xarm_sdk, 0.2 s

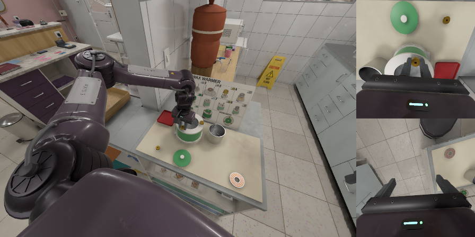R 459 -353 336, 0 0 -100, 0 100 0, 110. L 483 253 154, 0 0 -100, -11 99 0, 22. Base. Head 34 48. Camera 122 43 687, 55 37 -74, 55 -83 0
right.set_servo_cartesian([458.7, -352.8, 336.0, -179.9, 0.0, -180.0])
right.set_gripper_position(850)
left.set_servo_cartesian([482.6, 252.7, 153.8, 179.9, 0.0, -173.5])
left.set_gripper_position(172)
base.move(0.0, 0.0, 0.0)
head.move(33.6, 48.0)

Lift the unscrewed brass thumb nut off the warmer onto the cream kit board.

right.set_servo_cartesian([458.4, -353.0, 336.0, -179.9, 0.0, -180.0])
left.set_servo_cartesian([479.8, 253.7, 170.1, 179.9, 0.0, -177.5])
left.set_gripper_position(122)
base.move(-0.1, 0.0, 0.0)
